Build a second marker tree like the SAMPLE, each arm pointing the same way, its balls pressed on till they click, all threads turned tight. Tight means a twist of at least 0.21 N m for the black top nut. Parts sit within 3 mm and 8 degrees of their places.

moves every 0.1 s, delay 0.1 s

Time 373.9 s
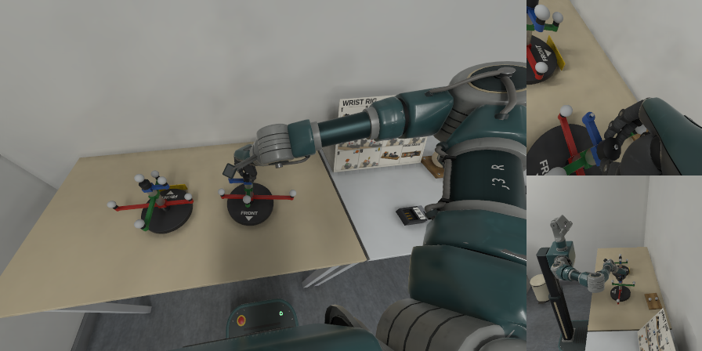C552 R487612337500600500443500582021t514527624i524563625m506563625r490540561l479540555e580538311 E492552

R499499499500520499500t504525492i498487496r500501497l500501498
R499499499500520499500t504528490i497485495m500488495l500501498
R499499499500519499500t505531488i497484494m500487494r500501498l500501498
R500499499500519500500t506533487i497483494m499486494r500501498l500501498
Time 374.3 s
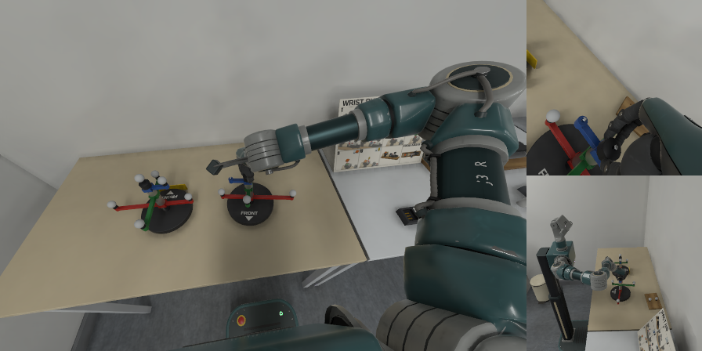C552 R487612337500600500467500595021t513527624i524563625m506563625r490541558l478541552e575539314 E492552

R500499499500520500500
R500499499500520500500r499501499
R500498499500520499500
R500498499500520499500
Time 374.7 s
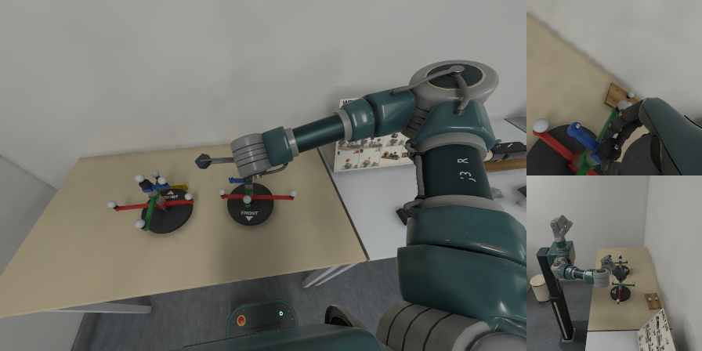C552 R487612337499600500494500600019t512528624i525562625m505562625r490542556l478542551e569540317 E492552

R500498499500520499500e481497506
R500498499500518500500t509532487r500501500
R500498499500512500500
hold
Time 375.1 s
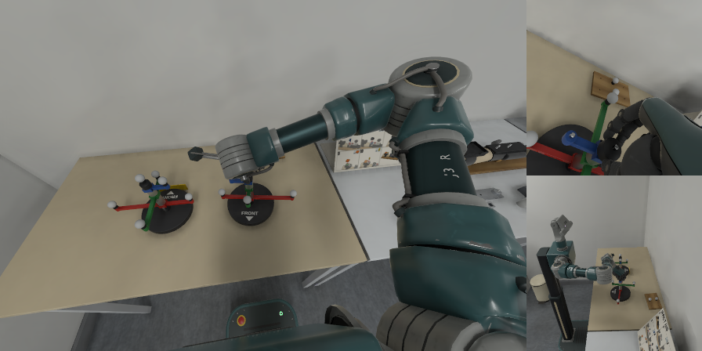C552 R488613337500600500519500598019t512528624i525562625m505562625r490543556l478542551e562539319 E492552

hold
R500498499500504499500
R500498499500507499500t509533487i496483493
R499498499500512500500
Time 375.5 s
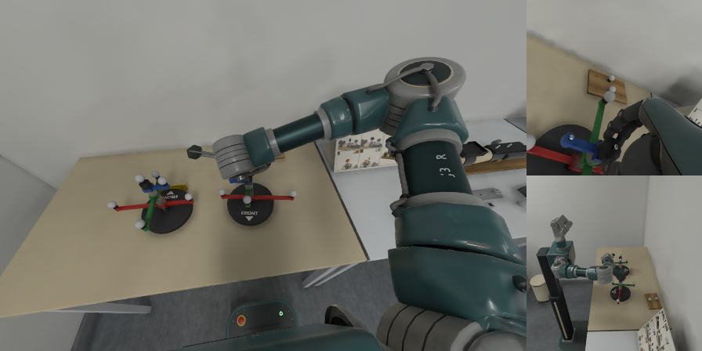C552 R488613337500600500524500597019t513528624i525563625m505562625r490543556l478542551e560540320 E492552

R499498499500515500500
R500498499500518500500
R500498499500518500500
R500498499499518500500
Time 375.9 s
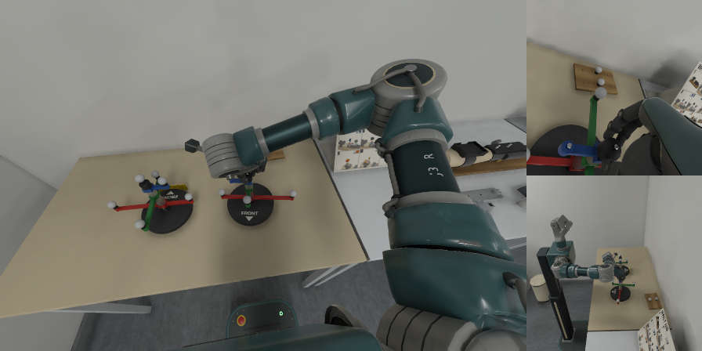C552 R488613337500600500544500590019t512528624i525562625m505562625r490543556l478542551e555541321 E492552

R500498499499518500500t511533487i496482493e486496502
R500498498500517500500e483487500
R499498499500514500500t513533487m501489495e484484499
R499498499500509499500
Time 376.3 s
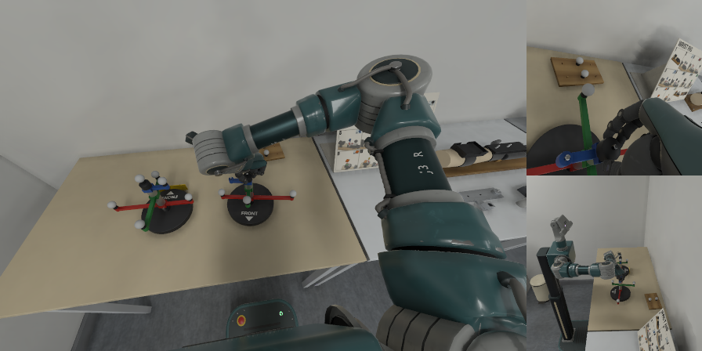C552 R488613337500600500563500577018t510528624i526562625m505561624r490543556l478542551e550539322 E492552

Rt514532486
hold
Rt515533486i495481492
hold
R498498500500502500500t516534486m499488494e499498500
R498498500500505501500e495494499
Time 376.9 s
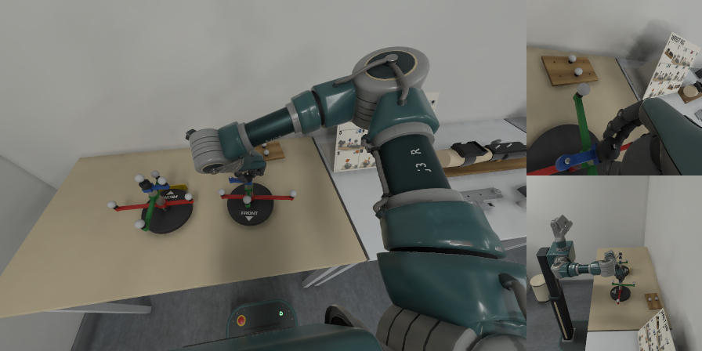C552 R488613337501600500567500574018t511529624i526562625m507561625r490543556l478542551e547537322 E492552

R498498500500510501500e491489498
R498498501500514500500t517534485i495480492
R497498501500516500500
R497498502500517500500
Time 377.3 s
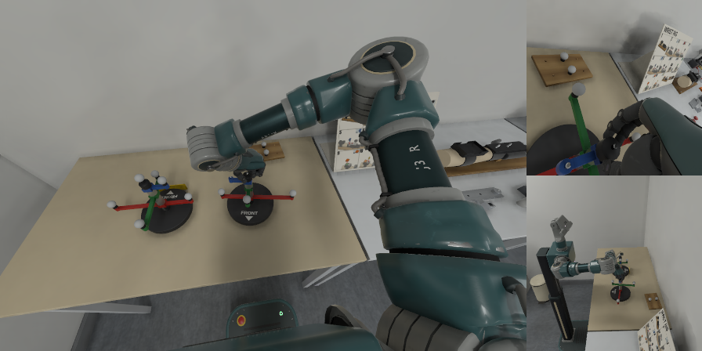C552 R488612337500600500575500566018t511528624i525562625m507561624r490543556l478542551e543534321 E492552

R498498502500517501500
R498498502500516501500t518535484
R498498502500512500500
hold
